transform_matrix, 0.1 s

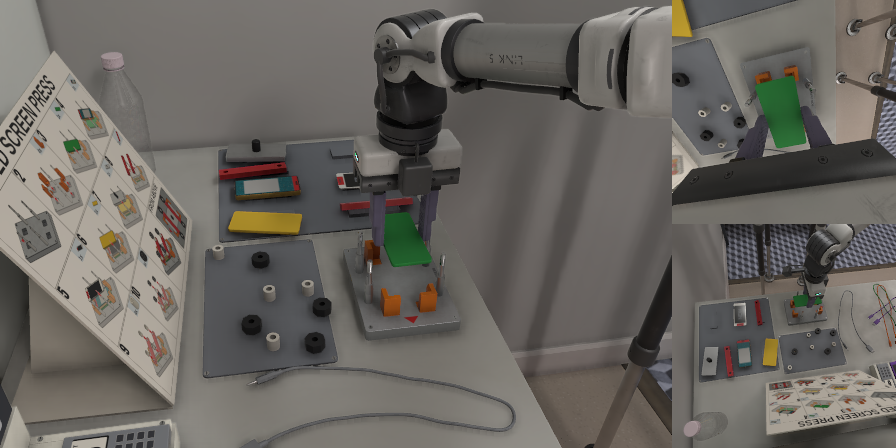R 599 99 840, 0 0 -100, -96 -27 0, 46. Base. Camera 619 706 1268, 8 -82 -57, -100 -10 0
matrix: 0.270 -0.963 -0.003 0.599 -0.963 -0.270 0.000 0.099 -0.001 0.002 -1.000 0.840; gripper: 0.046
base: 0.000 0.000 0.000

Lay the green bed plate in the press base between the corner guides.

matrix: 0.253 -0.967 -0.003 0.600 -0.967 -0.253 0.000 0.103 -0.001 0.002 -1.000 0.820; gripper: 0.042
